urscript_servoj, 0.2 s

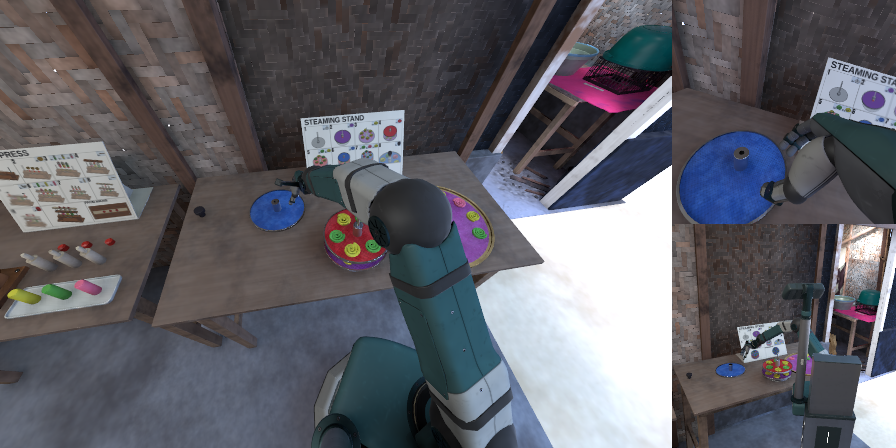R joints -52 39 87 8 38, 465 580 132, -15 42 -90, 92 39 3, 53, tips 15 12 124, 21 81 125, 4 80 125. Torso joints 565. Base. Head 24 53. Camera 8 204 708, 55 25 -80, 41 -91 0
servoj([-0.9142, 0.6823, 1.5198, 0.1423, 0.6667])
rq_move(114)
set_thumb([0.015, 0.012, 0.124])
set_index([0.021, 0.081, 0.125])
set_middle([0.004, 0.080, 0.125])
set_torso([0.565])
set_base([0.000, 0.000, 0.0000])
set_head([0.4224, 0.9214])

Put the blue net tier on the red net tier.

servoj([-0.9375, 0.7937, 1.3773, 0.1261, 0.8070])
rq_move(113)
set_index([0.021, 0.080, 0.125])
set_base([0.000, 0.000, -0.0001])
